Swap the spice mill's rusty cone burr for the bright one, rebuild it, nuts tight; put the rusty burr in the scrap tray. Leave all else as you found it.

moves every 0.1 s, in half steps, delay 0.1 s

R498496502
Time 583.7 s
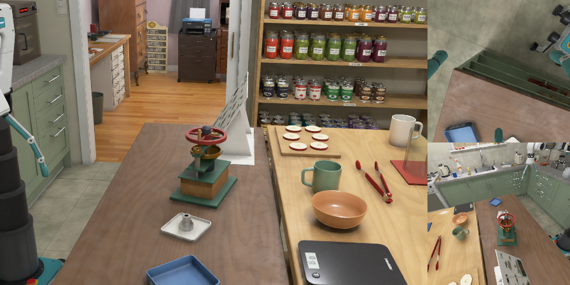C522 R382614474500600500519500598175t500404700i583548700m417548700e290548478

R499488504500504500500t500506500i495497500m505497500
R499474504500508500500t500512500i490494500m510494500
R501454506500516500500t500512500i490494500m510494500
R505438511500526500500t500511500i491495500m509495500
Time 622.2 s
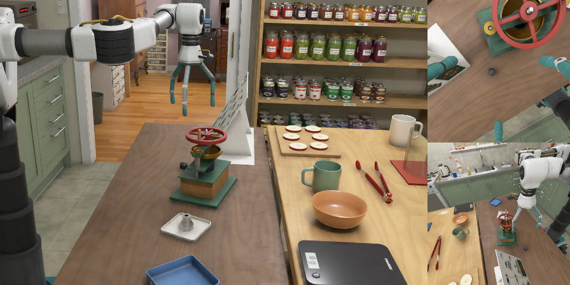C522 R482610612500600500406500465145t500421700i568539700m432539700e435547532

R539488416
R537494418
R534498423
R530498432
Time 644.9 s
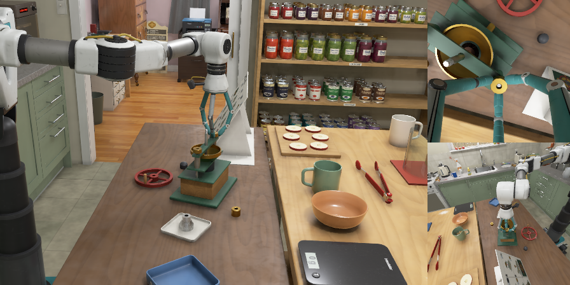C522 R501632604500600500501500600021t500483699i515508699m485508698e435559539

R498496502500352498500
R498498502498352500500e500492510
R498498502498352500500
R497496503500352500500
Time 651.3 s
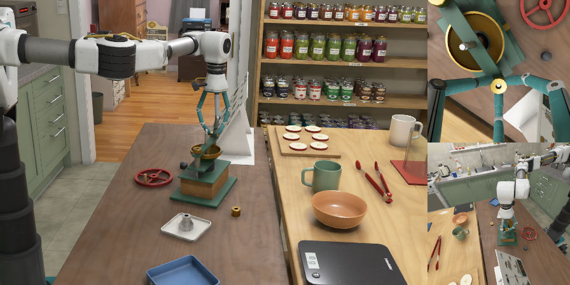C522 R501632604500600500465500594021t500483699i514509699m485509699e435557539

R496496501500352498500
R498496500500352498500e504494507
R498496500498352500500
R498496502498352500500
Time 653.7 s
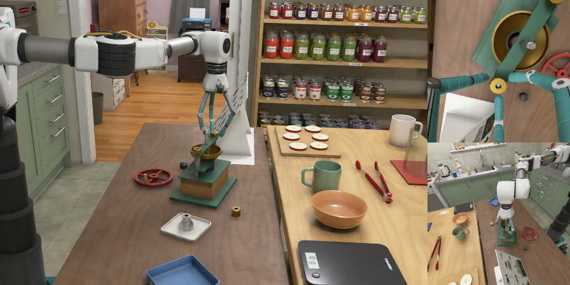C522 R501632604500600500415500552038t500475699i522513699m478513699e435557539

R497496503500650500500
R496496501500650500500
R498498500500650500500e498504502
R498498500500648500500
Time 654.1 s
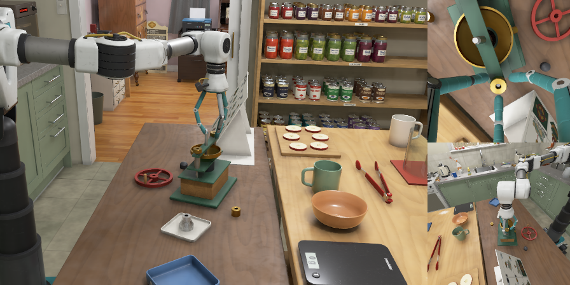C522 R501631604500600500485500599038t500475699i522513699m478513699e435558539

R498498502500648500500
R497498503500648500500
R497498503500648500500e499506504
R496498501500648500500
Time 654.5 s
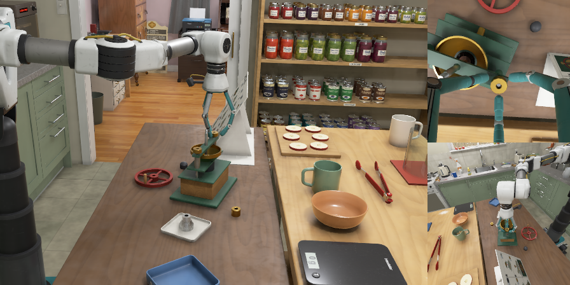C522 R501632604500600500574500568038t500475699i522513699m478513699e435559539

R496498501500650500500
R497498503500650500500e499506504
R497498503500650500500
R498496502500648498500
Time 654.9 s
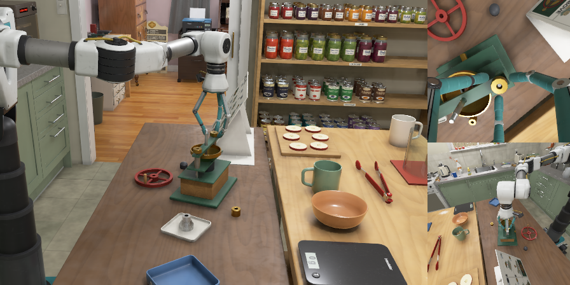C522 R501632604500600500599500487038t500475699i522513699m478513699e435560539

R497496503500648500500
R497498503500648500500t500504500i497498500m504498500e500510508
R496498501500648500500
R496498501500648500500t500504500i497498500m503498500
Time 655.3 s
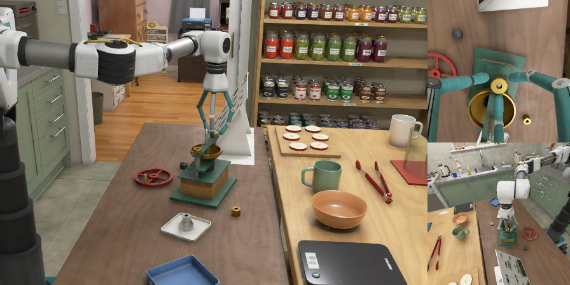C522 R501631604500600500554500416031t500478699i519511699m481511699e435562540

R496498501500648498500t500504500i497498500m503498500e501510506
R498498500500618500500t500504500i497498500m503498500
Ri501501500m503498500
R497498503500498500500t500504498i493497498m506496498
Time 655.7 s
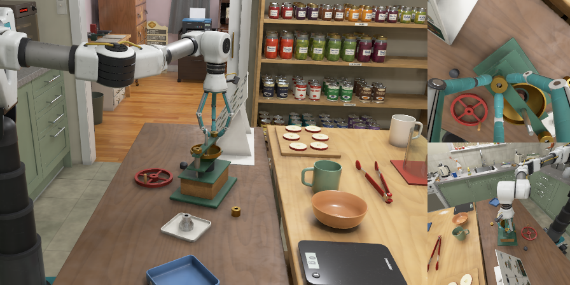C522 R501632604500600500491500400025t500482699i517510699m484510699e434563540

R496498501500430498500t500510496i486492495m513492495
R496498501500384498500t500507498i490494497m509494497e502490500
R497496503500360500500t500508498i490492496m511494496
R497496503498354500500t500509497i490492496m512494496
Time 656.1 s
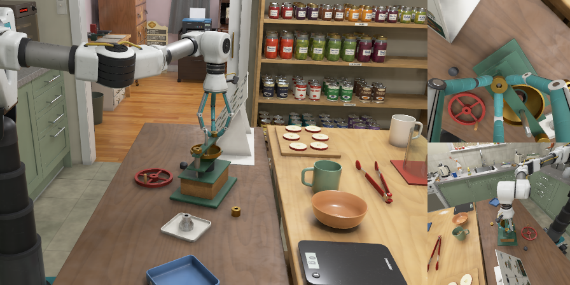C522 R501632604500600500529500404022t500483698i515510699m485508699e435562539

R497496503498352500500t500510497i489491496
R497496503500352500500t500511496i487489494m515492494e503488503
R497496503500352500500t500513496i485488493m517490493
R497496503500352500500i484487493m518489493
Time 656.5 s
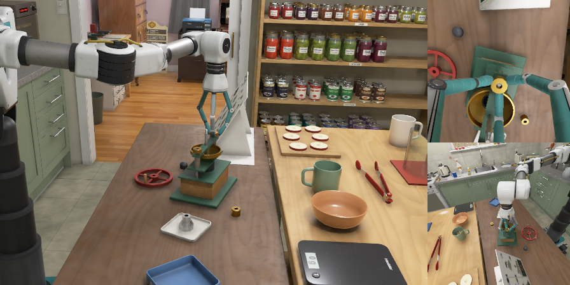C522 R501632604500600500595500469021t500484698i515510698m485509698e435561539

R497496503500352500500m518490493e500492502
R497496503500352500500
R497496503500352500500
R497496503500352500500e501492504
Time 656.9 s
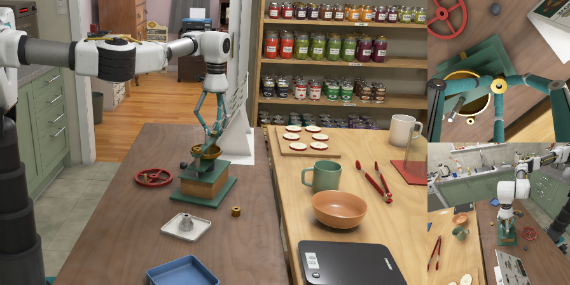C522 R501632604501600500590500543021t500484698i514510698m485509698e435560539

R497496503498352500500
R495496503498352500500i485486494
R495496503498352500500e499494504
R494496501500352500500
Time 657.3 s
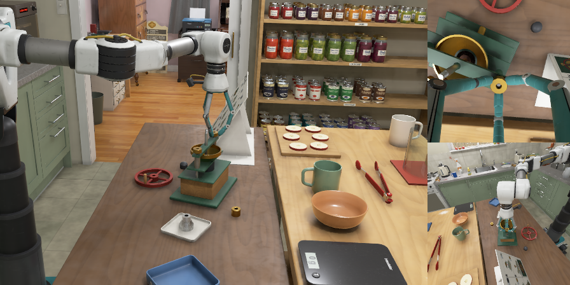C522 R501632604500600500526500597021t500483698i514509698m485508698e435558539

R496496501500352500500e500490500
R496496501500352500500
R496496501498352500500
R496496501498352500500t500514495i486486493
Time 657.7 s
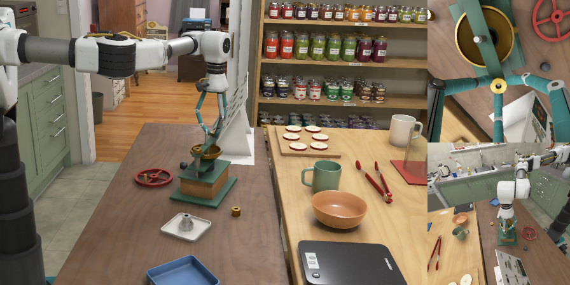C522 R501631604500600500444500583021t500483698i514509698m485508698e435557539

R496496501500352500500e501494504
R496496501500352500500
R496496501500352500500
R496496501500352500500
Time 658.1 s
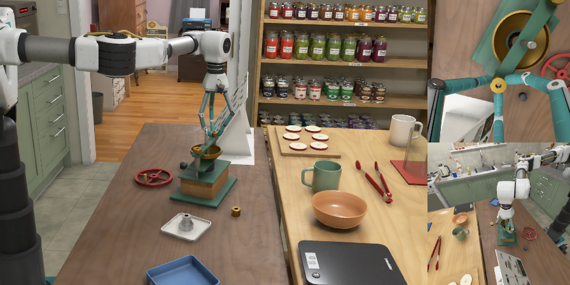C522 R501631604500600500400500500021t500483698i515508698m486508698e435556539

R496496501500352500500t500514496i486487494m516491494e501494504
R496496501500380500500t500507498i493494497m508496497
R498496500500424498500t500499500i499500500m499500500
R498496502500464500500i501501500
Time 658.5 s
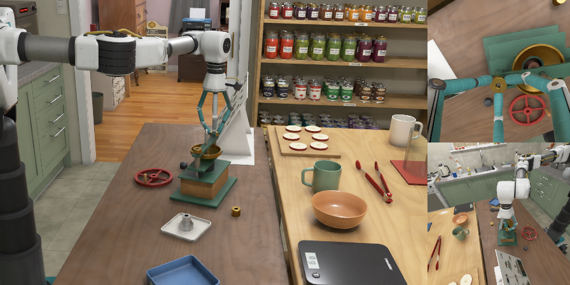C522 R501631604500600500422500437022t500482698i515509699m485508698e435556539

Rt500499500i501500500m499501500
R497498503t500498500i502500500m499501500
Rt500497500i503501500m498502500
Ri503501500m497502500
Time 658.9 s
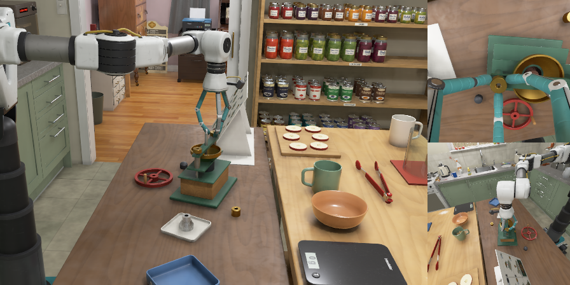C522 R501631604500600500429500430027t500480699i517510699m483509699e435556539

Ri503501500m497502500
R498498500500512498500t500498500i502501500m497502500
R498498500500550498500i502501500
R496498501500594500500t500498501m499501501
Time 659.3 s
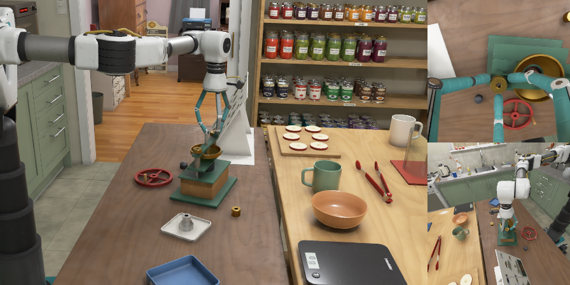C522 R501631604500600500426500433034t500477699i521512699m479512699e435556539

R497498503500624500500m499501501e499504506
R497498503500636500500
R497498503500640500500t500499500
R497498503500642500500e499504504
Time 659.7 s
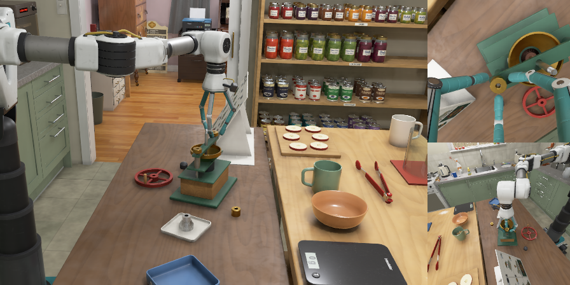C522 R501631604500600500400500506037t500475700i522512699m478513700e435557539

R496498501500642500500
R498496500500642500500
R496496501500640500500e501504504
R498496500500640500500
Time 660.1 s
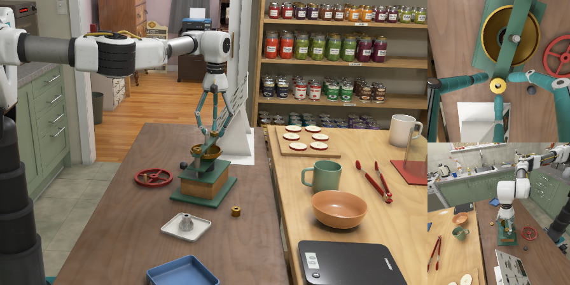C522 R501631604500600500429500571038t500474699i522512699m478513700e435557539

R497496503500640500500
R497498503500642500500e502504508
R497498503500642500500
R498498502500642500500t500503500i498499501m503498500
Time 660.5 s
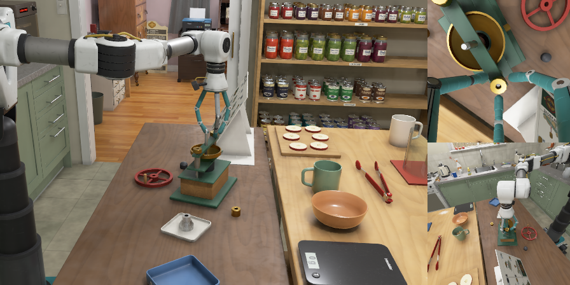C522 R501631604500600500504500600038t500474699i522512699m478513700e435558539

R497498503500642500500t500505500i497498501m505497500e499506504
R496498501500640500500t500505500i496498500
R496498501500640500500t500505500i495497500m505497500
R498498500500630500500t500502500i496498499m503498499e499506504
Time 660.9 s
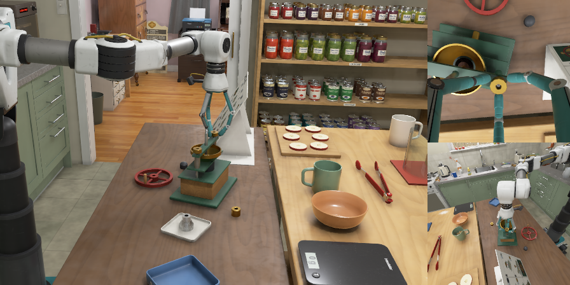C522 R501631604500600500576500565028t500480699i518510700m482510700e435559539

R496498501500590500500t500506498i491495497m510494497
R497498503500534500500t500511496i484491494m516490494
R497496503500464500500t500512495i483492493m517489493
R497496503500410500500t500511496
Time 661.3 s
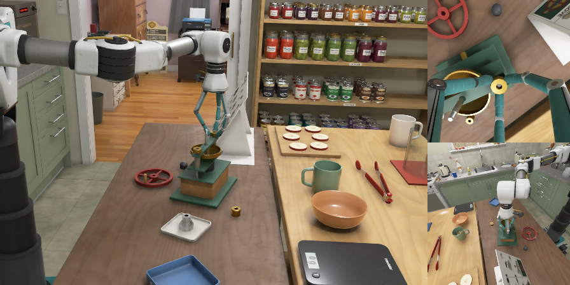C522 R501631604500600500597500525022t500483698i515507699m485510699e435559539

R496496501500378500500i484493494e500492502
R496494501500366500500
R496494501500364500500m518490493
R498494502500362500500m519490492
